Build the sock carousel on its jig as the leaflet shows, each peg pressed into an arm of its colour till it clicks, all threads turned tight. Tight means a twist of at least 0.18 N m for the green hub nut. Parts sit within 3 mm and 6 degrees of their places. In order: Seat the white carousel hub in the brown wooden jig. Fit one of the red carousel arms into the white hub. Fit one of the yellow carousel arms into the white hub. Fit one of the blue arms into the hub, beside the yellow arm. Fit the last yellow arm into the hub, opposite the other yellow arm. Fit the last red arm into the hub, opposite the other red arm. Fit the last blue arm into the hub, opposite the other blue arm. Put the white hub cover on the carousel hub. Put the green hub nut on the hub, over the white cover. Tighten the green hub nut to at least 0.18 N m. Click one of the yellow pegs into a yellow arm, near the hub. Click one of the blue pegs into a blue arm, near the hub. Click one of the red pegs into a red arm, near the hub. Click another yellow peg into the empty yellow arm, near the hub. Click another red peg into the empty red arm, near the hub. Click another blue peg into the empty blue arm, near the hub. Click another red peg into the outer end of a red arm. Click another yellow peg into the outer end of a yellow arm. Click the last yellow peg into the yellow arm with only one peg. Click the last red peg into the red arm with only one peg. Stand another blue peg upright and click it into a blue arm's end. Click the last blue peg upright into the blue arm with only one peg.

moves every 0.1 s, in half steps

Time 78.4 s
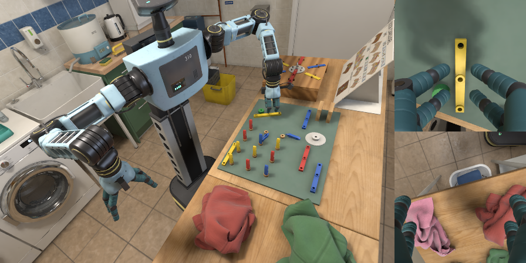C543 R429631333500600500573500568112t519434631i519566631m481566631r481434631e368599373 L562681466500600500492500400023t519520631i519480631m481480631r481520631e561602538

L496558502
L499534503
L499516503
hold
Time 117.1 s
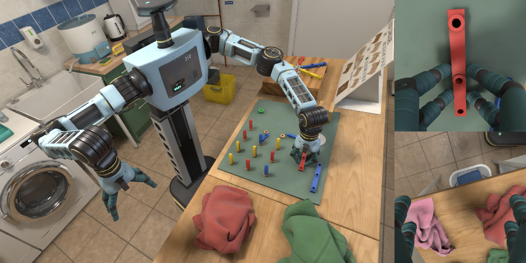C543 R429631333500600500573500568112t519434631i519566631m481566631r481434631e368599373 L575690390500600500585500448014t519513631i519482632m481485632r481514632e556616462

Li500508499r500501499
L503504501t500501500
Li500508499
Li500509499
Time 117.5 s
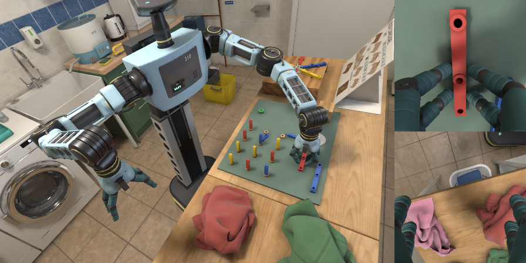C543 R429631333500600500573500568112t519434631i519566631m481566631r481434631e368599373 L575689390500600501585500448015t519515631i519483633m481484631r481516631e556616461

hold
Li500510498
Li500511498
hold
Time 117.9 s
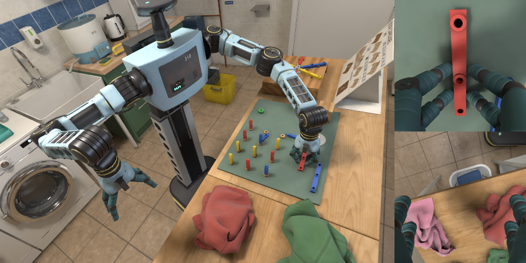C543 R429631333500600500573500568112t519434631i519566631m481566631r481434631e368599373 L575689390500600501585500448015t519515631i519483633m481484631r481516631e556616461

hold
Lt500495498i500513495m500507498r500494498
Lt500486494i500527487m500521491r500480492
Lt500478489i500538477m500532482r500469483
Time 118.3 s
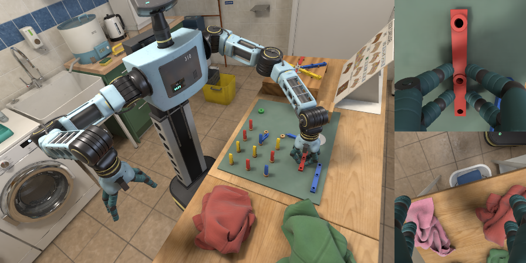C543 R429631333500600500573500568112t519434631i519566631m481566631r481434631e368599373 L575690390500600501585500448010t519512630i519486632m481486631r481513630e556616461

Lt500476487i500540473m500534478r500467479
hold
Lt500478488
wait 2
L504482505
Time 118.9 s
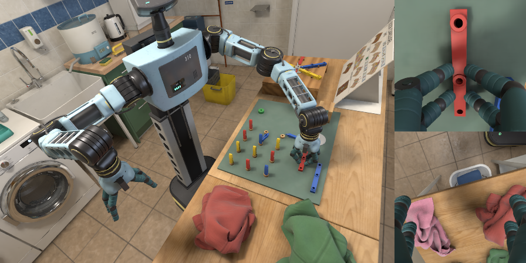C543 R429631333500600500573500568112t519434631i519566631m481566631r481434631e368599373 L575690390500600501585500448009t519512630i519486632m481487630r481512630e556616461

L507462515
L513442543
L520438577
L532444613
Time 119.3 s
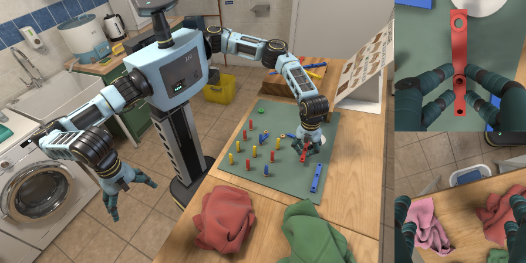C543 R429631333500600500573500568112t519434631i519566631m481566631r481434631e368599373 L578681397501600500585499448007t519511630i519487632m481488630r481511630e563612469

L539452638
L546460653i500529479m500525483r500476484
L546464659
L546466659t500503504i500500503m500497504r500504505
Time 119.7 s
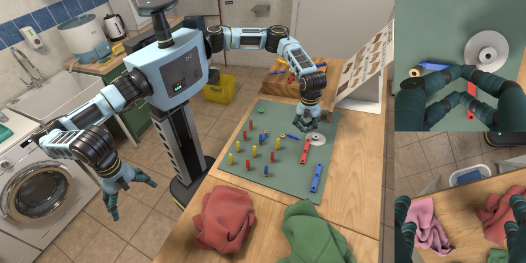C543 R429631333500600500573500568112t519434631i519566631m481566631r481434631e368599373 L586674422502600499585498448000t519506627i519496629m481495627r481505627e571608494

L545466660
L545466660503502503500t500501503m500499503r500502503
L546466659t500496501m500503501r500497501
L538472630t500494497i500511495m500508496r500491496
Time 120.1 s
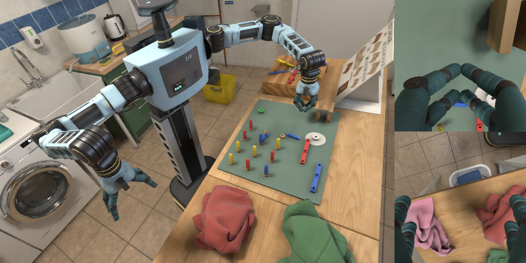C543 R429631333500600500573500568112t519434631i519566631m481566631r481434631e368599373 L593668449501600500585499447000t519507632i519494632m481493631r481507631e570604518

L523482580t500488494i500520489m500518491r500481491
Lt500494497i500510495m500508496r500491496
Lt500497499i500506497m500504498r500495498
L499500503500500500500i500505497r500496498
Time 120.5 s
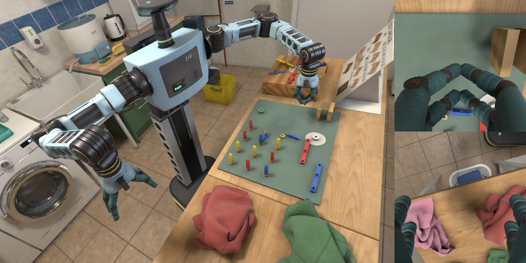C543 R429631333500600500573500568112t519434631i519566631m481566631r481434631e368599373 L595667455500600500585500447000t519507631i519495632m481494631r481506631e568602526

Lt500497499m500504498
hold
Lt500498499
L498492501i500504498m500503499r500497499
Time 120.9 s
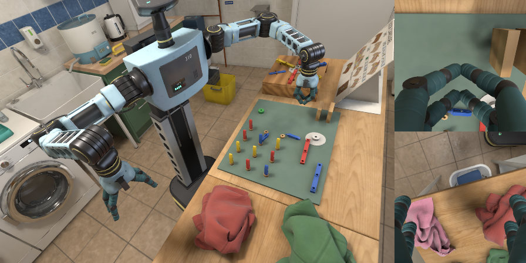C543 R429631333500600500573500568112t519434631i519566631m481566631r481434631e368599373 L595667455500600500585500447000t519507631i519494631m481493631r481506631e567602526

L498478496t500504500i500497499m500497500r500503500
L494468483t500511500i500488500m500489500r500511500
L488474459t500514500i500485500m500486500r500514500
L479488430500498500500
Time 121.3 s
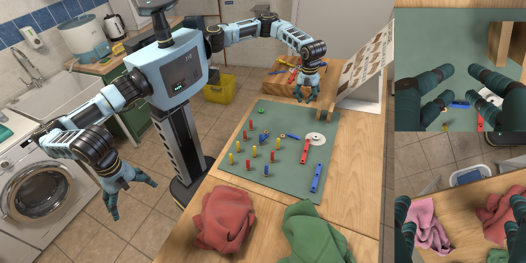C543 R429631333500600500573500568112t519434631i519566631m481566631r481434631e368599373 L594663451500600500585500447019t519519631i519483631m481483631r481516631e568602524

L471504399t500505500m500494500
L462512374500496500500t500501500i500498500
L458518361500496500500
L455520353t500499500m500501500r500499500
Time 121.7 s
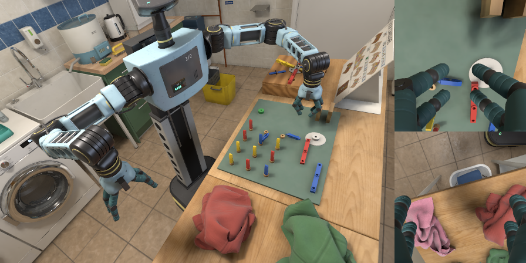C543 R429631333500600500573500568112t519434631i519566631m481566631r481434631e368599373 L588665430500600501586501449025t519521631i519479631m481479631r481521631e572604507

L455520353497496499500r500499500
L457520357497496499500
L460520369497496499500
L465524391
